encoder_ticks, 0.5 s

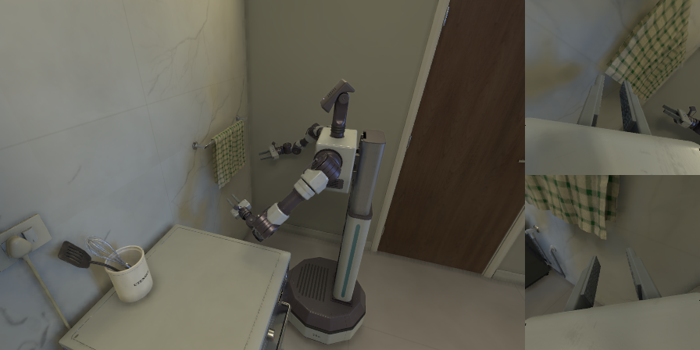R joints 64 67 -117 62 43 28 -105, 623 -476 889, 85 48 -23, 53 -77 36, 44. L joints 44 29 -109 74 71 -2 -93, 613 79 865, 84 -48 26, -54 -72 42, 27. Torso joints 700. Camera 15 1168 1683, 30 -83 -48, -94 -33 -1
2775,2815,715,2755,2535,2368,857,44,2546,2373,804,2893,2854,2031,991,27,700

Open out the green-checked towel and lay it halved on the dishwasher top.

2770,2789,725,2728,2529,2365,864,44,2544,2343,823,2831,2839,2043,1023,42,700
